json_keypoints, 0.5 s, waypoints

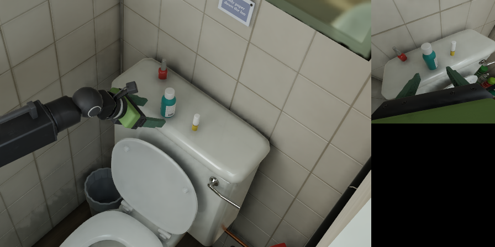R 255 885 947, 17 74 -66, 97 -23 0, 79. Camera 781 235 2000, -32 52 -79, 76 64 11
{"arm": {"points": [234.7, 796.9, 1025.5, 206.8, 896.4, 946.9, 303.2, 874.0, 946.7]}}

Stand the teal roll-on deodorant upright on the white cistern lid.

{"arm": {"points": [250.9, 868.9, 1019.8, 222.2, 964.5, 936.6, 319.5, 941.9, 937.0]}}
